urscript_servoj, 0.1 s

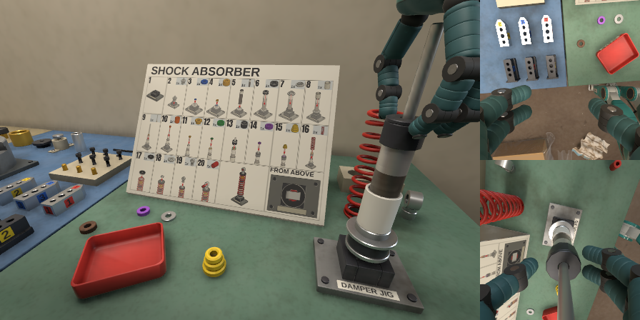R joints 108 43 -82 93 -77 85 49, 465 -42 228, 1 -1 -100, -92 -39 0, 46, tips 0 -32 146, 12 31 146, -12 31 147. L joints 69 119 -50 114 -65 90 -71, 316 464 308, 0 0 -100, 0 -100 0, 60, tips 0 39 145, 12 -38 146, -12 -38 146. Torso joints 473. Base. Head 22 25. Camera 193 34 278, 84 34 -42, 37 -93 0
servoj([1.8893, 0.7448, -1.4313, 1.6174, -1.3509, 1.4896, 0.8505]) # right
rq_move(162) # right
set_thumb([0.000, -0.032, 0.146]) # right
set_index([0.012, 0.031, 0.146]) # right
set_middle([-0.012, 0.031, 0.147]) # right
servoj([1.1972, 2.0763, -0.8695, 1.9904, -1.1296, 1.5748, -1.2415]) # left
rq_move(135) # left
set_thumb([0.000, 0.039, 0.145]) # left
set_index([0.012, -0.038, 0.146]) # left
set_middle([-0.012, -0.038, 0.146]) # left
set_torso([0.473])
set_base([0.000, 0.000, 0.0000])
set_head([0.3797, 0.4310])

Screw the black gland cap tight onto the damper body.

servoj([1.8653, 0.7340, -1.3957, 1.6101, -1.3714, 1.5160, 0.4021]) # right
rq_move(161) # right
rq_move(134) # left
set_base([0.000, 0.000, 0.0001])
